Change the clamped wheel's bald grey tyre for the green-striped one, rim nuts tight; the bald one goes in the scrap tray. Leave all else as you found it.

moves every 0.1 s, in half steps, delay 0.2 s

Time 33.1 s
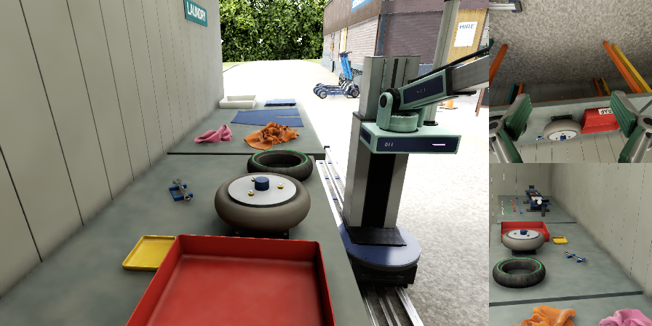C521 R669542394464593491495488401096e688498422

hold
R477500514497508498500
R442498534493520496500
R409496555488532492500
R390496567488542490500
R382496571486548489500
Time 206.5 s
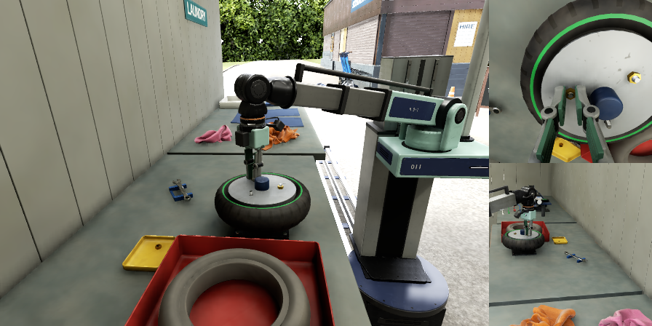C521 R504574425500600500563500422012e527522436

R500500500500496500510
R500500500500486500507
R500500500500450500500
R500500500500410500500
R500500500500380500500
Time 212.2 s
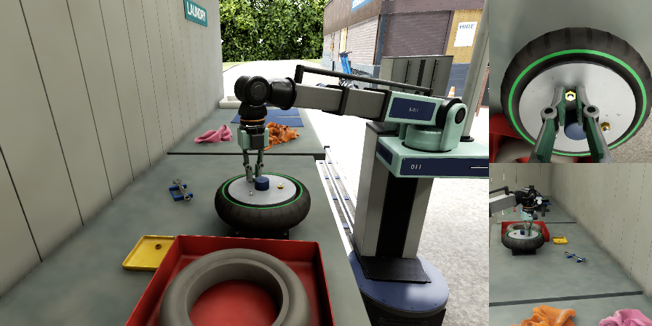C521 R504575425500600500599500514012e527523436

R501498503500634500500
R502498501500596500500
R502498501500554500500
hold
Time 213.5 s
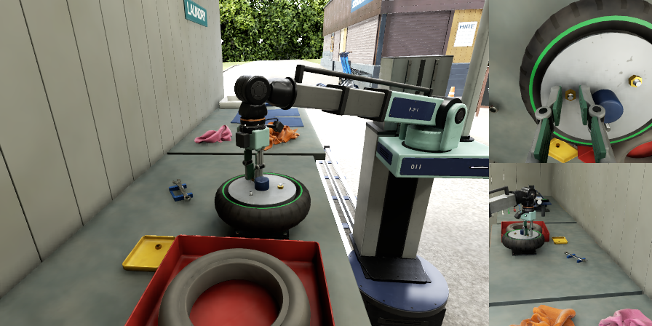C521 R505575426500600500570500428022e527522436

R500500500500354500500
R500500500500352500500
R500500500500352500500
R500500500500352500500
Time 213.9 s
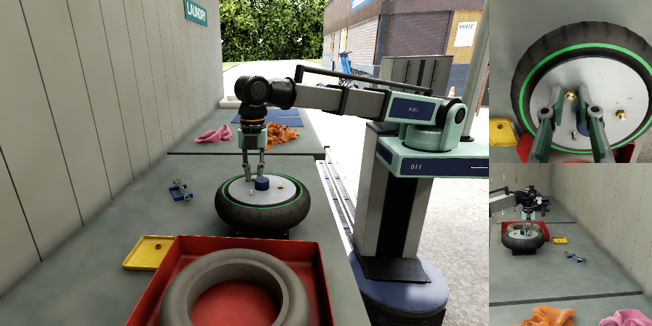C521 R504575426500600500599500484019e527523436

R500500500500352500500
R500500500500352500500
R500500500500352500500
R500500500500352500500
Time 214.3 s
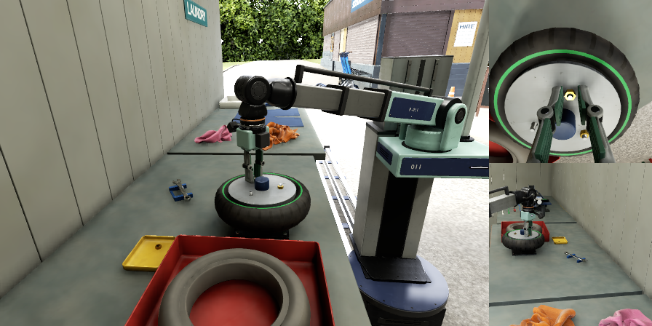C521 R505575426500600500571500571019e527523436

R500500500500352500500
R500500500500352500500
R500500500500352500500
R500500500500352500500
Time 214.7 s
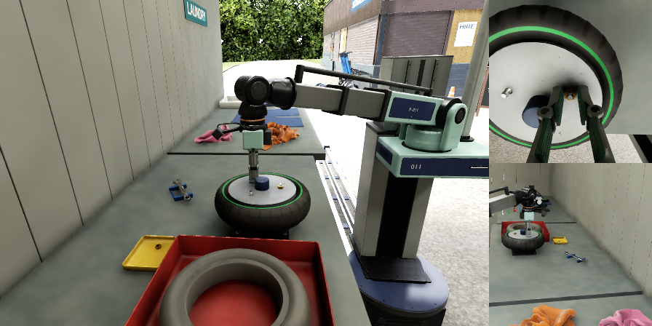C521 R504575426500600500495500600019e527523436

R500500500500350500500
R500500500500350500500
R500500500500352500500
R500500500500352500500
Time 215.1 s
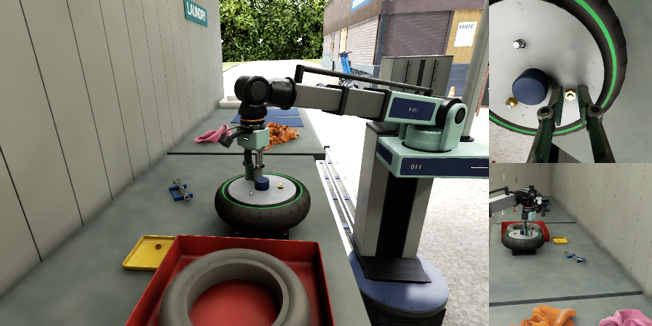C521 R504575426500600500423500563019e527523436

R500500500500352500500
R500500500500352500500
R500500500500352500500
R500500500500356500500
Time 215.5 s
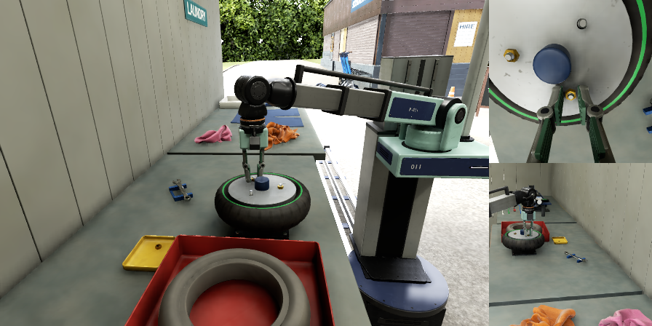C521 R504575426500600500401500485019e527523436

R500500500500378500500
R500500500500408500481
hold
R500500500500486500500
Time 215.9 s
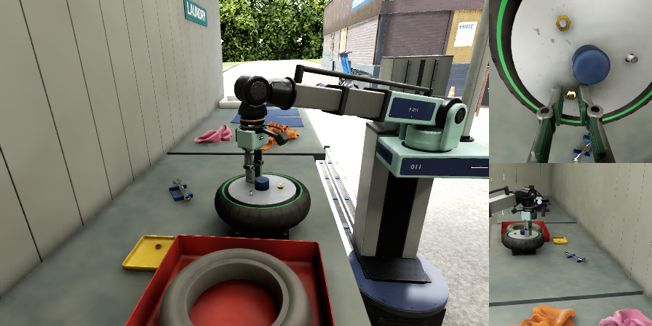C521 R504575426500600500442500418019e527523436

R500500500500542500500
R500500500500590500500
R500500500500622500500
R500500500500634500500
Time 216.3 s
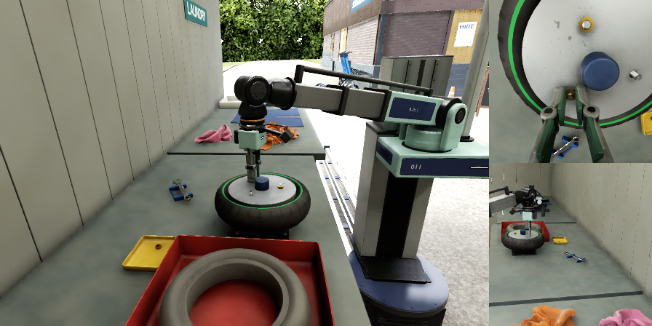C521 R504575425500600500459500409013e527523436

R500500500500640500500
R500500500500640500500
R500500500500642500500
R500500500500642500500
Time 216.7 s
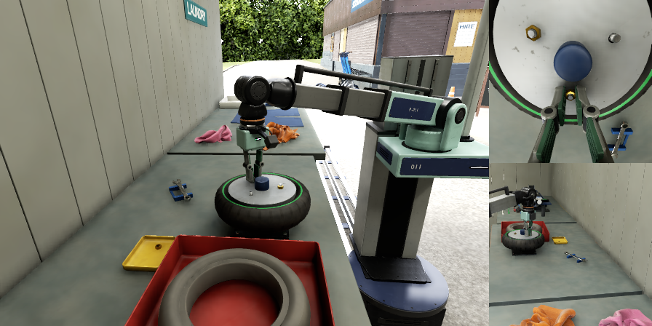C521 R504575425500600500408500461012e527523436

R500500500500642500500
R500500500500642500500
R500500500500642500500
R500500500500642500500
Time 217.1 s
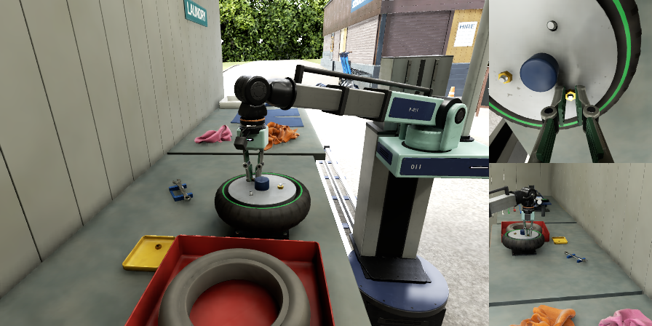C521 R504575425500600500408500539012e527523436

R500500500500642500500
R500498500500640500500
R500498500500640500500
R500498500500642500500
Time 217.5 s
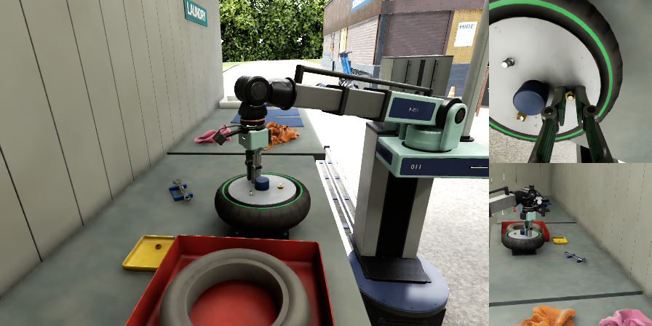C521 R504575425500600500464500593012e527523436

R500498500500642500500
R500498500500642500500
R500498500500642500500
R500498500500642500500
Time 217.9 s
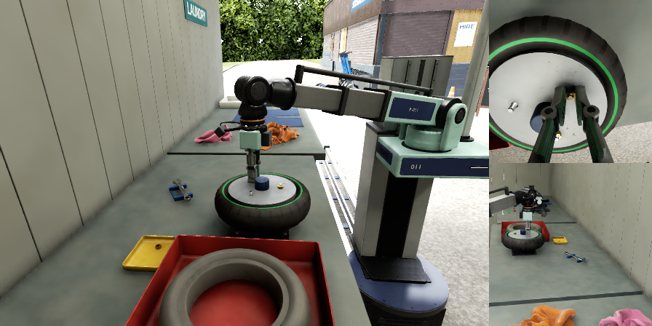C521 R504575425500600500542500591012e527523436

R500498500500642500500
R500498500500642500500
R500498500500642500500
R500498500499642502500
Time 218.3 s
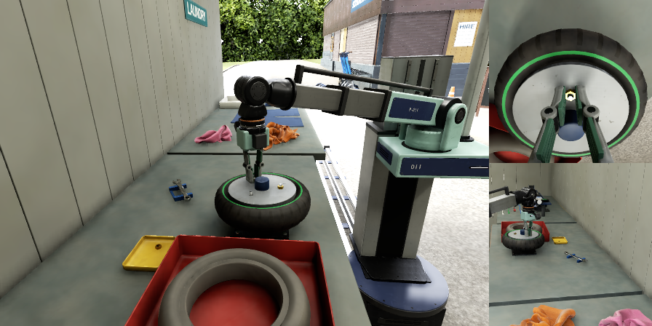C521 R504575425500600500594500533012e527523436

R500498500499640502500
R500498500500634500500
R500498500500596500500
R500498500500554500500
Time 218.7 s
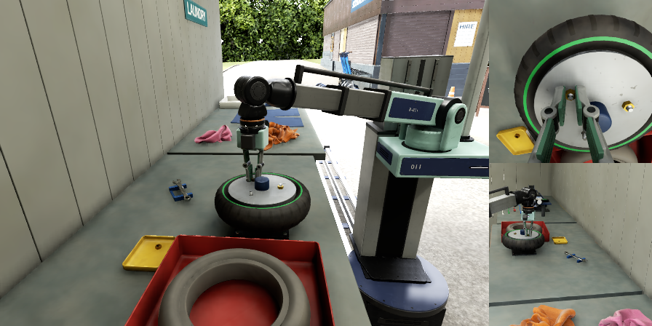C521 R504575425500600500589500455012e527523436

hold
hold
hold
hold
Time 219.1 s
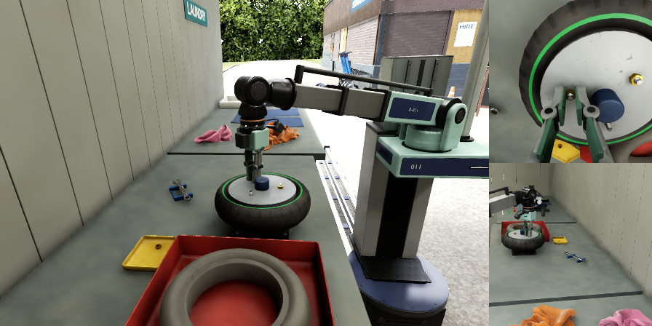C521 R504575425500600500563500423012e527523436

R500498500500498500510
R500498500500496500507
hold
R500500500502488501500
R500500500502452501500
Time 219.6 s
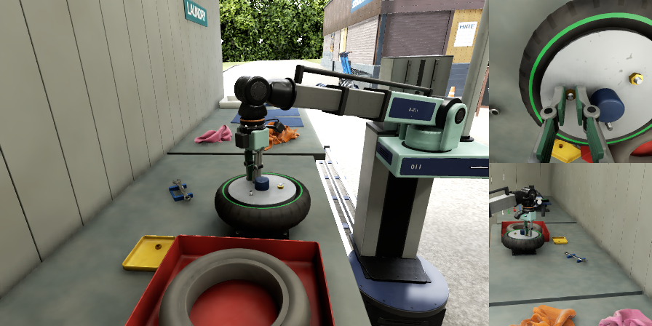C521 R504575425500600500564500423018e527523436

R500500500500410500500
R500500500500380500500
R500500500500366500500
R500500500500362500500
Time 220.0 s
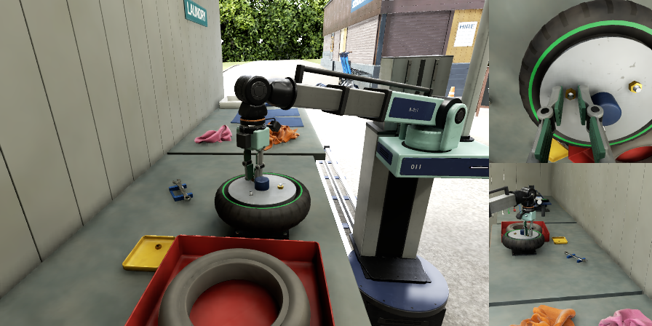C521 R504575425500600500579500439019e527523436

R502500501500360500500
R500500500500358500500
R500500500500358500500
R500500500500358500500
